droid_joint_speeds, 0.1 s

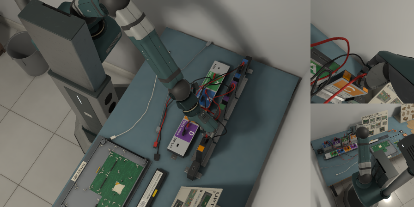R joints 106 40 96 2 -9, -113 -628 177, -12 -7 -99, -15 -98 8, 0, tips 11 40 124, 18 56 125, 7 45 63. Torso joints 686. Base. Camera -589 -782 1431, 35 28 -89, 49 -87 -7

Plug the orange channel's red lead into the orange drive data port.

[0.00, 0.01, -0.01, -0.01, 0.00, 1.00, 0.000, 0.000, 0.000, 0.000, 0.000, 0.000, 0.000, 0.000, 0.000, 0.000, 0.000, 0.000, 0.00]
